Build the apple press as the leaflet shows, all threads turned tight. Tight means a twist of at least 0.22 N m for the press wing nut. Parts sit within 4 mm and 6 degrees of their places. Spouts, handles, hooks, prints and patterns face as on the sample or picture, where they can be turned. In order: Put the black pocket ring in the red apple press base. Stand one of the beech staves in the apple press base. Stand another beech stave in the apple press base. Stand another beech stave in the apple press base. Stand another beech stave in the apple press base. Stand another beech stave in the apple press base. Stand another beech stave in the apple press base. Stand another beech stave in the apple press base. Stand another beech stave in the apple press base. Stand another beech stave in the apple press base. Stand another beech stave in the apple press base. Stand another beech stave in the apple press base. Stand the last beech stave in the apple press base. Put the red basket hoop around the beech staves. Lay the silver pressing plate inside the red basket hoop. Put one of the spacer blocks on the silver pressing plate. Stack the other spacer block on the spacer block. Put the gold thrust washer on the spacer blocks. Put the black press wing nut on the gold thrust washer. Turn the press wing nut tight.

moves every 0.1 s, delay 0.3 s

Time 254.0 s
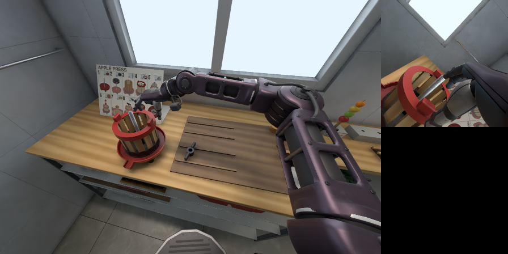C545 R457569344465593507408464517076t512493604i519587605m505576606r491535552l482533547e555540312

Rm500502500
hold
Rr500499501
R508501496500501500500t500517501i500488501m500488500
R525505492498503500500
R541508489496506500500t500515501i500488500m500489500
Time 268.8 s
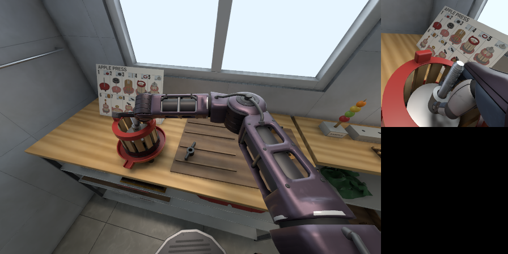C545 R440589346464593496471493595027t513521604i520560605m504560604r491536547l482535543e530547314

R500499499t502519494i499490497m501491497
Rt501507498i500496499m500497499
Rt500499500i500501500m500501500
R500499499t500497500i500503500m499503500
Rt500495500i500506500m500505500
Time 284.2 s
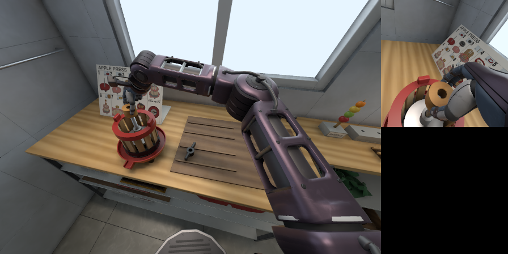C545 R440567347471594483446499584041t512513604i520566605m505567605r492536547l482535542e529534313

R499511499
R499522499
R500528499
R500529499
R499528499
R499525499e501511501
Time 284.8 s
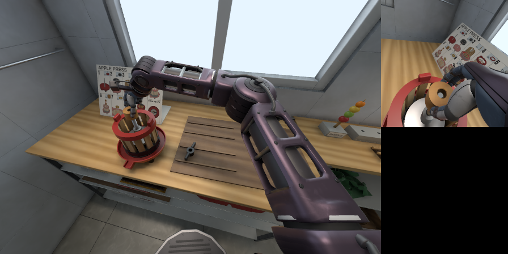C545 R440571347471594483446499584041t512513604i520566605m505567605r492536547l482535542e529537313

R500518499e500507501
R500512499e502504500
hold
hold
R499499499
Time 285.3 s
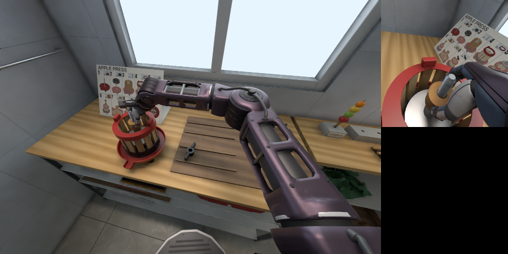C545 R440584347471594483446499584041t512513604i520566605m505567605r492536547l482535542e530544314

hold
hold
Rt501511499i499495500m500495499
Rt501500500i500499500m500499500
Rt500498500i500502500m500502500
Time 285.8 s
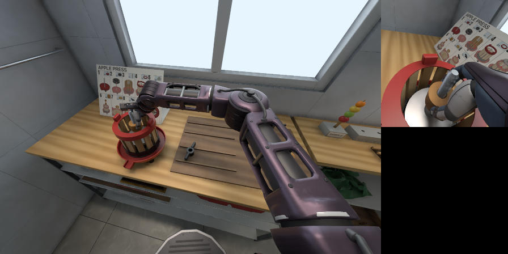C545 R440586347471594483446499584041t512513604i520566605m505567605r492536547l482535542e530544314

Rt500496500i500504500m500504500
R500500499t500494500i500507500m500507500r500500501l500500501
Rr500497503l501497503
Rt500497500i500503500m501502500r500498505l500499504
Rr500499503l500498505
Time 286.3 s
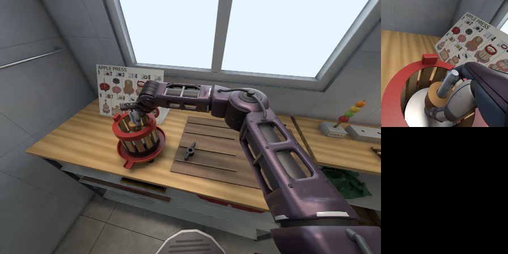C545 R440586347471594483446499584046t513510605i520568605m504569605r492536547l482535542e530544314

Rr500500502l500500504
Rr500501503l501499503
hold
R499499499r500501503l500500501
R499498499r500500502l500500501
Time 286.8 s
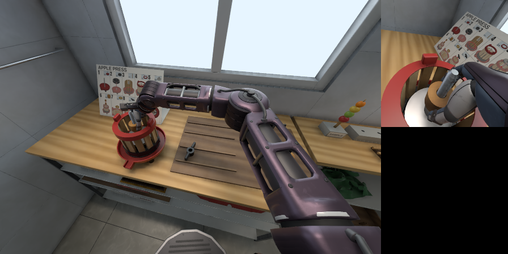C545 R440586347471594483446499584055t513505605i520573605m505573605r492534551l482533548e530544314

hold
hold
hold
R500488499t500496500i500504500m500504500
R500477499
